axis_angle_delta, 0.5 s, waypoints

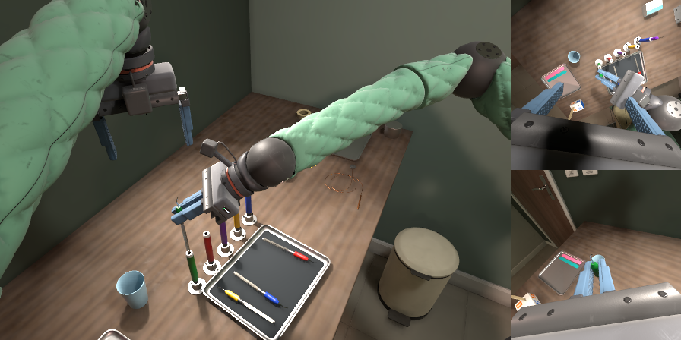R 536 542 258, 15 85 -51, 98 -17 0, 11. L 541 560 426, 0 0 -100, 0 -100 0, 110. Camera 66 532 731, 74 -23 -63, -31 -95 -2

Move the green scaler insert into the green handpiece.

right position: 0.1 -0.1 -4.4; rotation: 0.98 -0.07 -0.17 0.1; gripper: 0.0
left position: 0.0 0.0 0.0; rotation: 0.65 -0.74 -0.17 0.1
